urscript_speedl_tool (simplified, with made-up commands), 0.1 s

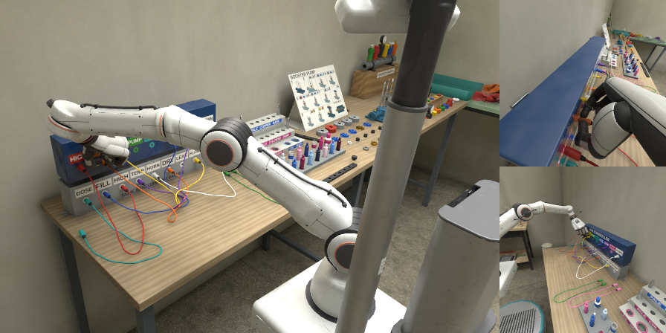R -434 581 1080, -33 89 31, 68 0 73, 0, tips 22 55 154, 27 82 158, 9 64 89, -14 61 79, -32 59 72. Base. Camera 746, 3 46 89, 100 -6 0

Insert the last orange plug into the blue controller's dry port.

speedl(in_tool([0.000, 0.000, 0.000, 0.00, 0.00, 0.00]), a=5)
rq_move(255)
set_thumb([0.000, 0.000, 0.000])
set_index([0.000, 0.000, 0.000])
set_middle([0.000, 0.000, 0.000])
set_ring([0.000, 0.000, 0.000])
set_little([0.000, 0.000, 0.000])
set_base([0.000, 0.000, 0.00])
